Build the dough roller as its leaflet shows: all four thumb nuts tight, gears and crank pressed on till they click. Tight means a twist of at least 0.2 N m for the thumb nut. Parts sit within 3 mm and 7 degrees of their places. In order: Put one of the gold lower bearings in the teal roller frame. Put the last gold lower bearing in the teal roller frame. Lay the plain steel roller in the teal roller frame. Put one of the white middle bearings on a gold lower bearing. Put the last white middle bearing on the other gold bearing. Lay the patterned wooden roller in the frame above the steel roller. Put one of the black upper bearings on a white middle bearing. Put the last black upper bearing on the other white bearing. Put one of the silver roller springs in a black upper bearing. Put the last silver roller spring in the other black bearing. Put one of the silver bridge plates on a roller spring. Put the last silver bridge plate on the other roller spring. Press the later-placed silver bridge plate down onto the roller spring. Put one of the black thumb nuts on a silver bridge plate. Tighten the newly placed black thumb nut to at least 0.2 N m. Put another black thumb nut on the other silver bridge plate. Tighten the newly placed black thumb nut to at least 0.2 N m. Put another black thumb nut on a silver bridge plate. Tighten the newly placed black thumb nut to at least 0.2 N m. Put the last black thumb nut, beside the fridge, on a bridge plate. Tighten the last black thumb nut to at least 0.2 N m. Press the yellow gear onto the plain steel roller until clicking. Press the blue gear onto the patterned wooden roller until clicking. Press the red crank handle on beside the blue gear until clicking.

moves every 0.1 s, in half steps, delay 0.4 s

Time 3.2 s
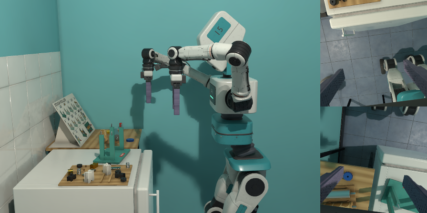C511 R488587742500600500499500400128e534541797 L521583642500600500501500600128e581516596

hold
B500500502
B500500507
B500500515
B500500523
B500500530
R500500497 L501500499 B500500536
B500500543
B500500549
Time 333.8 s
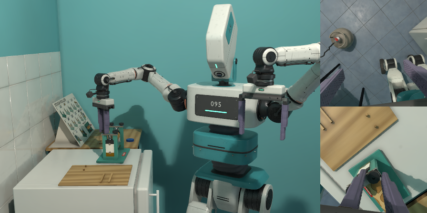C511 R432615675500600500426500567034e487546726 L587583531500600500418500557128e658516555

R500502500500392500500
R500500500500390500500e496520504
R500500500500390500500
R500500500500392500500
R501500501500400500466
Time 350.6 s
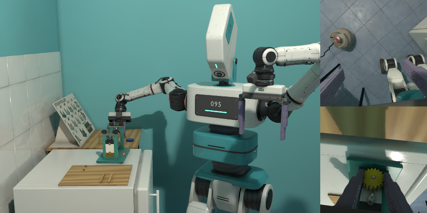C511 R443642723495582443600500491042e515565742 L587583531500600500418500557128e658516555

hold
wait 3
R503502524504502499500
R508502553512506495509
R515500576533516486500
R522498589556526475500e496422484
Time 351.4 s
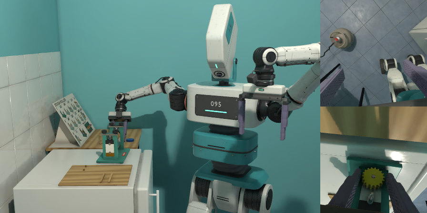C511 R443642723495582443600500491055e516564742 L587583531500600500418500557128e658516555

R528494592566530471500e485406473
R528494592569532472500e463406463
R529492590569532472500e444416454
R531488589569532472500e427436448
R531486586569532472500e414460446
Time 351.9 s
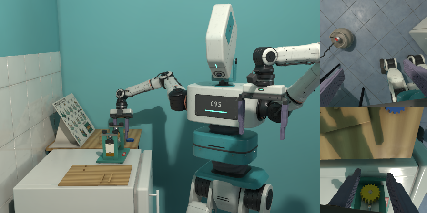C511 R447641741501596471597492475064e514549738 L587583531500600500418500557128e658516555

R530488579563528474500
R520504557545520480500
R512520530525512488500
R507520513512506495500
R501510504
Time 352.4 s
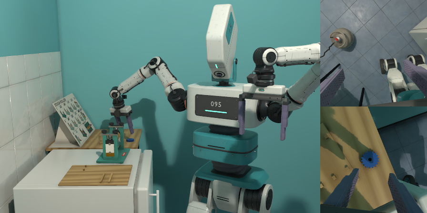C511 R455639765527591531582495442064e494535725 L587583531500600500418500557128e658516555

hold
hold
hold
hold
hold
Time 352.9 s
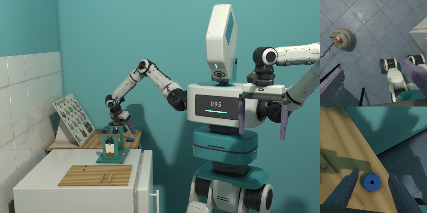C511 R458642772537582544576500435064e486538722 L587583531500600500418500557128e658516555

R500498497
hold
R500500500
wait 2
R500522500
R501544501
R501552501
R500546500
R499526499
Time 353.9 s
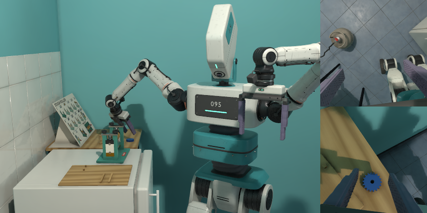C511 R458642772537582544576500435064e486539722 L587583531500600500418500557128e658516555

hold
hold
R500500500501498501460
R500500500500498500460
R501500501500500500460
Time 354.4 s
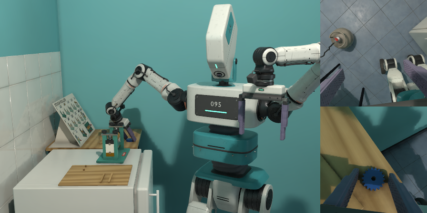C511 R458653772537582544576500435064e482544722 L587583531500600500418500557128e658516555

R501500501
hold
R500498500500500500460
R500500500500500500490
R500500500500500500490
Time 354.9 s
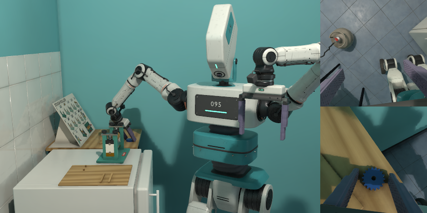C511 R458653772537582544577500436054e482544722 L587583531500600500418500557128e658516555

R500500500500500500490
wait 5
R496472493491498503500e529480511
R491446484478494509500e560462521
R483450464451484521500e595470540
R475466441427476530500e615504557
R471476434417474534500e609546562
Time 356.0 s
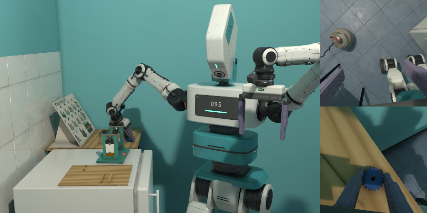C511 R458652771536582544577500436044e484542723 L587583531500600500418500557128e658516555

R469480431414474536500e580582557
R470478430414472536500e546602544
R473474430415472535500
R474470431418474535500
R477468434424474532500
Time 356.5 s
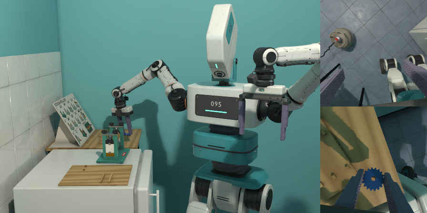C511 R452641758510599493589488456044e510547737 L587583531500600500418500557128e658516555

R483472437442480523500
R488482437464488514500
R495490456484494506500
R499496482
R499500496500500500500
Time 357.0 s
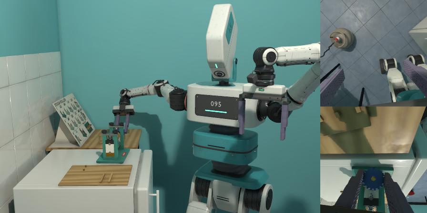C511 R445633740492566426599497487043e504575740 L587583531500600500418500557128e658516555

hold
hold
hold
R500500497
R499502493
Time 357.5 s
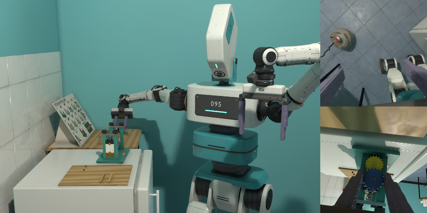C511 R444631732493557418600500491043e505577740 L587583531500600500418500557128e658516555

R499502490503500500500
R499500490
R500498489
R500498489
R499500490
R498500489
